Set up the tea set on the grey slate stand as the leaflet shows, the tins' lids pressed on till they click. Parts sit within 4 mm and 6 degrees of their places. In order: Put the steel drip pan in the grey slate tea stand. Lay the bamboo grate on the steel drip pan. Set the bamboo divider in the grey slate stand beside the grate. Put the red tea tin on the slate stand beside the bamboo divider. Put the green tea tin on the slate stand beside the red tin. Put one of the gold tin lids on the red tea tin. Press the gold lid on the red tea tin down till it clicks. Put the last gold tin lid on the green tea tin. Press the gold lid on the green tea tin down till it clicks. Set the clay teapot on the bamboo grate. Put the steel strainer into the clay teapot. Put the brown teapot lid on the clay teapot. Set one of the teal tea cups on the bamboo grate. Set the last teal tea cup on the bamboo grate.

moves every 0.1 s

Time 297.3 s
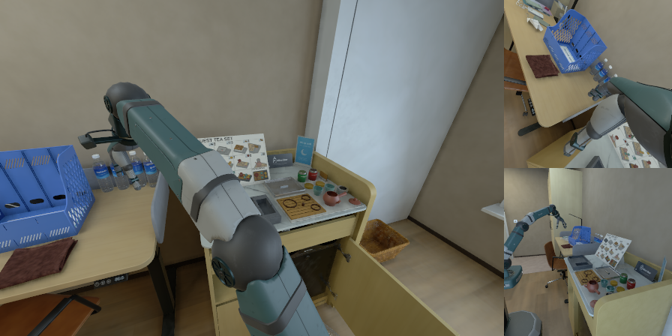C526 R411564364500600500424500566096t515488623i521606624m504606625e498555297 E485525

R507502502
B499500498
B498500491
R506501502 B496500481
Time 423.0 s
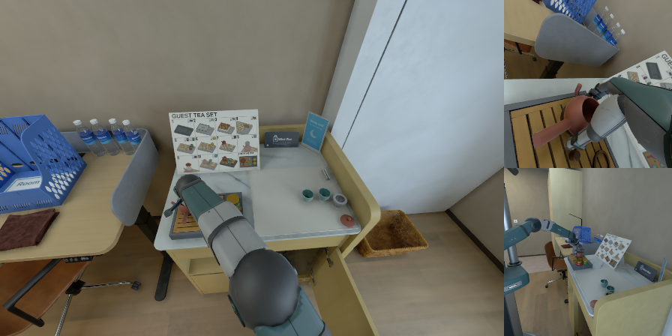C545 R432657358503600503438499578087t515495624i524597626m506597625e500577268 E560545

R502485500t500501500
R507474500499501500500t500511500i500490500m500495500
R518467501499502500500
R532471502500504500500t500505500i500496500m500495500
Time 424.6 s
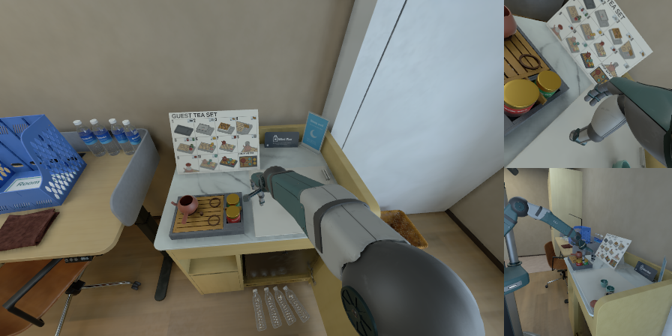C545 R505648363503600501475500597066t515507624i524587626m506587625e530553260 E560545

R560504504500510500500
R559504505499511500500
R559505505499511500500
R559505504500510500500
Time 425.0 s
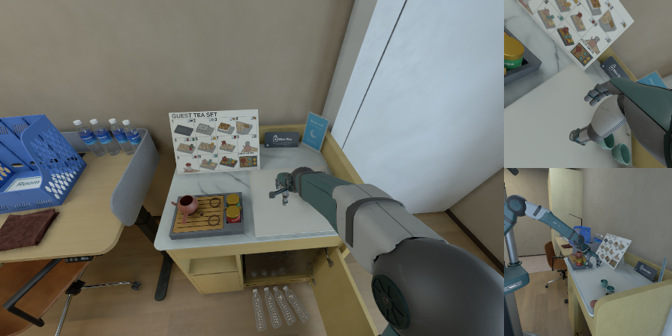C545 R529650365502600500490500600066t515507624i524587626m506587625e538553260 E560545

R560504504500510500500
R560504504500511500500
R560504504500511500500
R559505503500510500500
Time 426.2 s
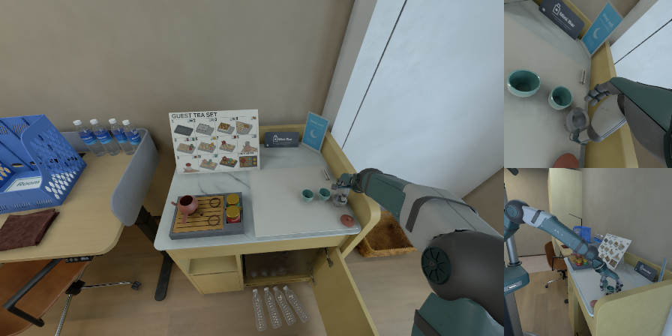C545 R588655368501600499527501596066t515507624i524587626m506587625e560560266 E560545

R510499500
hold
R501500499500500500500
hold
R500504500
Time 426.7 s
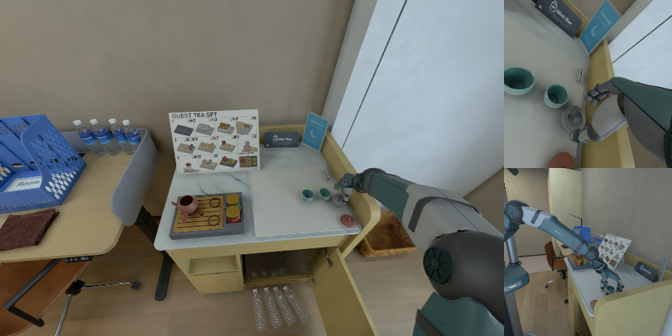C545 R590655368502600499528501596066t515507624i524587626m506587625e561560266 E560545

R499512500
R499518500
R499517499
R500512500501500500500t500505500i500496500m500495500
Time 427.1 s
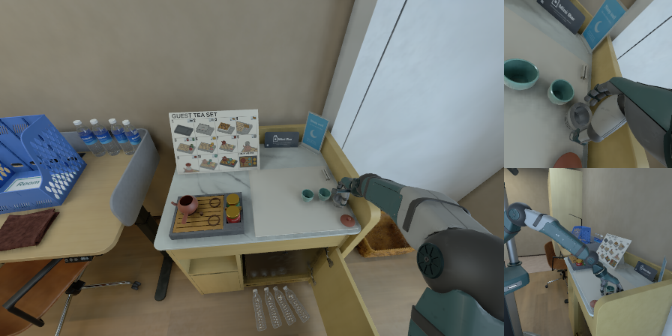C545 R590662368501600499528501596066t515507624i524587626m506587625e562562268 E560545

R500507500
Ri500496500m500495500
Rt500504500i500496500m500495500
Rt500504500i500495500m500495500
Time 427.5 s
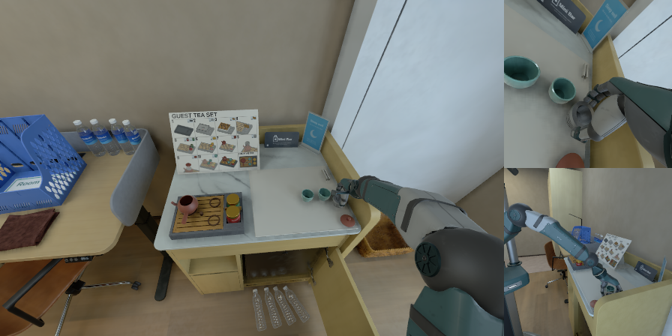C545 R590663368502600500528500596054t515512624i524582626m506581625e562563269 E560545

Rt500504500i500495500m500495500
Rt500504500i500495500m500495500
Rt500501500i500499500m500499500
Rt500506499i500498499m500498499
Rt501512499i500496500m500496499
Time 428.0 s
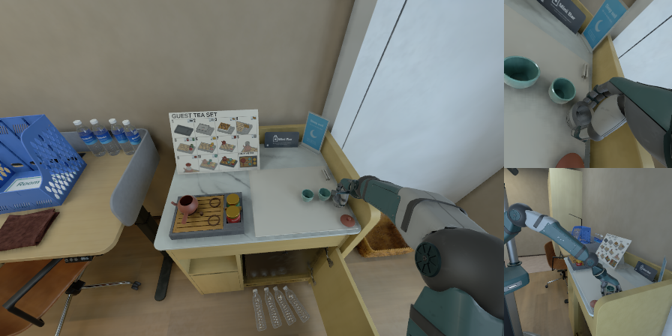C545 R590663368502600500528500596050t515513624i524579625m506578625e562563269 E560545

Rt501514498i499494499m500494498
R499495499m500494499
R497485499t501514499i499492499m500492499
R490475499500498500500t500513498
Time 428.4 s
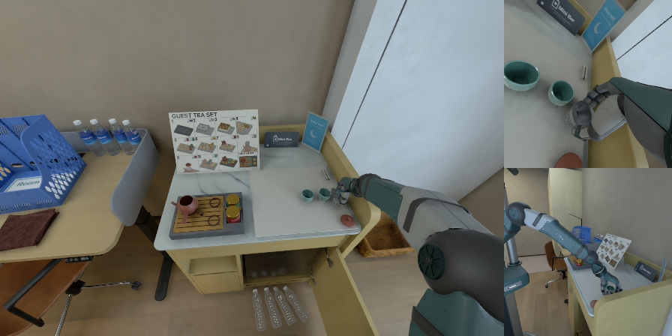C545 R589659368501600500528500596049t515514624i524578625m506578625e561562268 E560545

R478469499500496500500
R465470498500494500500
R454475497500492500500
R447482496500491500500
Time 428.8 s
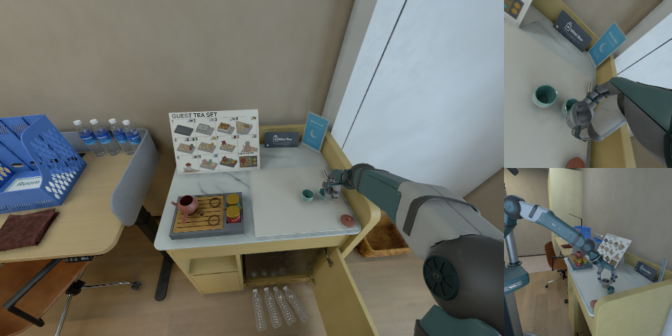C545 R573648367502600500518500598049t515514624i524578625m506577626e555555262 E560545

R443487496500491500500
R441491496500490500500
R441493496499490500500
R441494496499490500500
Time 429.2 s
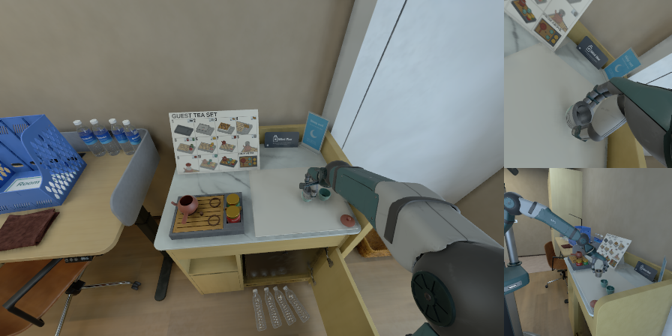C545 R550644366502600500504500600049t515514624i524578625m506577626e547551259 E560545

R441494497500490501500
R441495496500490501500
R440495496500490500500
R441495496500489500500
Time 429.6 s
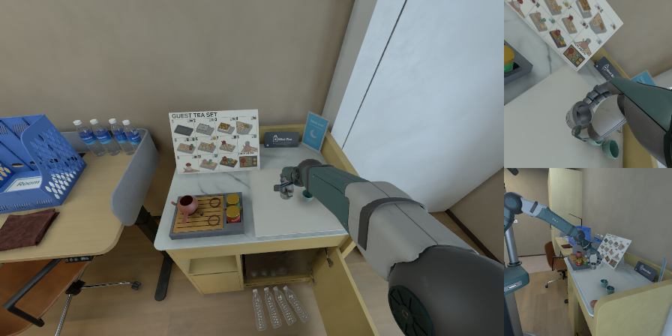C545 R526642364502600500489500599049t515514624i524578625m506577626e540550257 E560545

R441495496500490500500
R441495496500490501500
R440495496500490501500t502514498
R440495495500490500500
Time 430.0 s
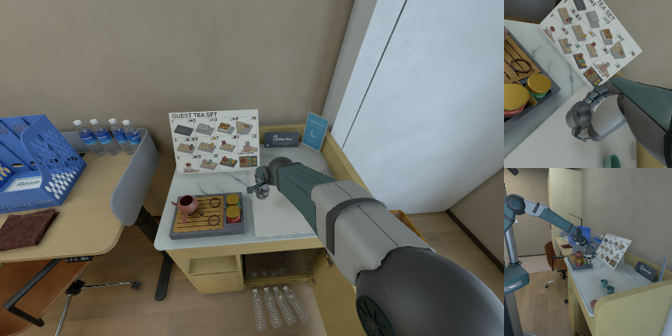C545 R506640363502600500477500597049t515514624i524578625m506577626e532551257 E560545

R441494495500490500500
R441494495500490500500
R441495495500491500500
R441495495500491501500
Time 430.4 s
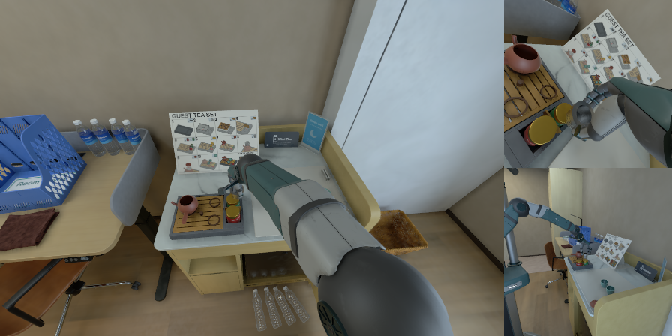C545 R479638361502600500462500592049t516514624i524578625m506577626e524554259 E560545

R441495495500491501500
R441494495500491500500
R441495495500491500500
R442496495501492501500
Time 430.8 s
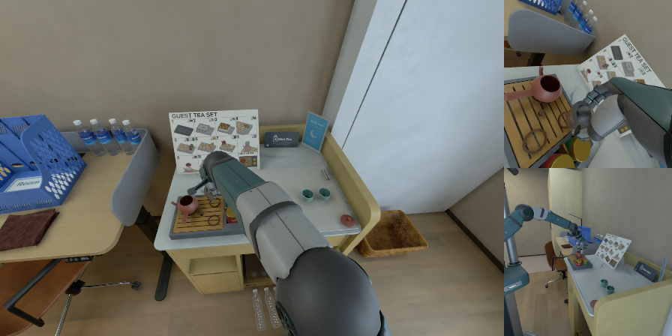C545 R455636360502600500450501587049t516514624i524578625m506577626e514560261 E560545

R445498496501492501500t500514498m500493498
R450500496500493500500
R457502496500494500500
R467504496500496501500
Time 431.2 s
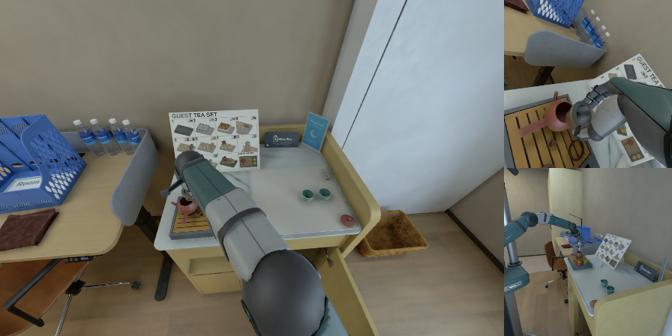C545 R436636359502600501442501581049t516514624i524578625m506577625e505569264 E560545

R478507497500497501500
R487508498
hold
hold
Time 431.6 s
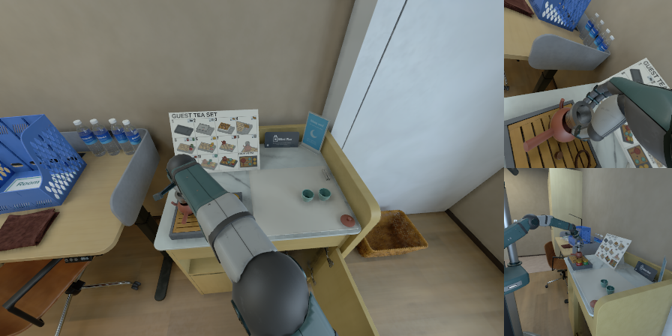C545 R431639358501600501441500580049t516514624i524578625m506577625e501573265 E560545

hold
hold
R500500500501499500500
R501500500
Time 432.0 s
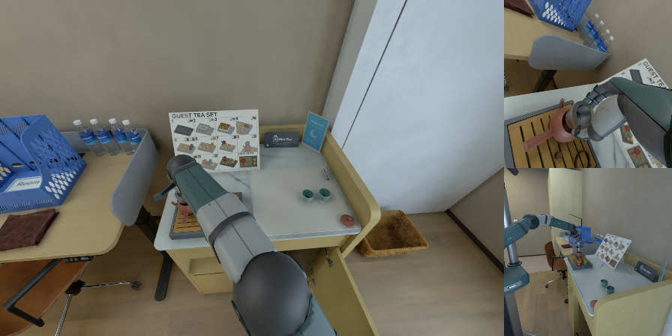C545 R431639358501600501440500580049t516514624i524578625m506577625e501572265 E560545

R502500499501498500500
R501501500501499500500
R500503500
R500505500
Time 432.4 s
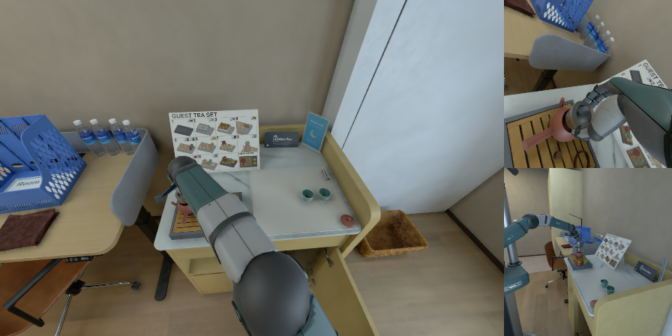C545 R431640358502600503439499579049t516514624i524578625m506577625e502572265 E560545

R501506499
R501506499
R500505500
R500505500
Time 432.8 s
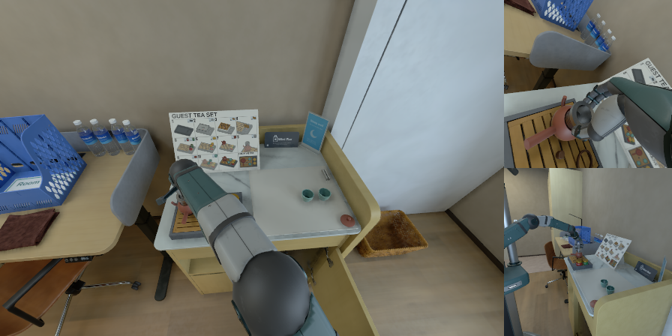C545 R432642358502600502439499579049t516514624i524578625m506577625e501572265 E560545

R500506500
R500506500
R500506500t499514498
R500506499
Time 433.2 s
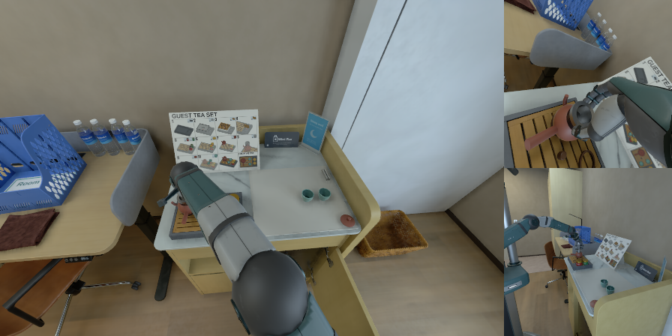C545 R431645358502600502439499579049t515514624i524578625m506577625e501573266 E560545

R501506499
R501505500
R500505500
R500506500
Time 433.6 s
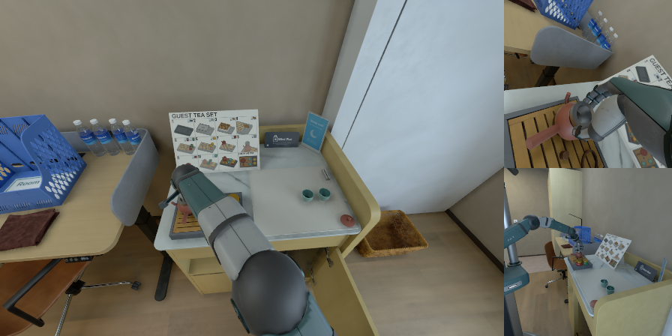C545 R431647358502600502439499579049t514514624i524578625m506577625e501574266 E560545

R500506499
R500504500t501509500i500496500m500495499
Rt500502500i500499500m500499500
Rt500499500i500502500m500502500
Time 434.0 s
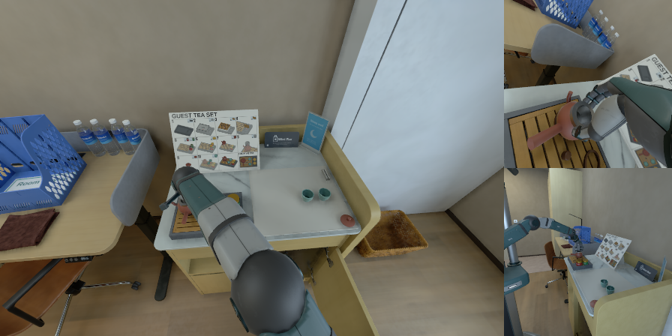C545 R431649358502600502439499579050t514513624i524578626m506578625e501574266 E560545

Rt500497500i500504500m500504500
Rt500495500i500506500m500506500
Rt501495500m500506500
Rt501498500m500503500
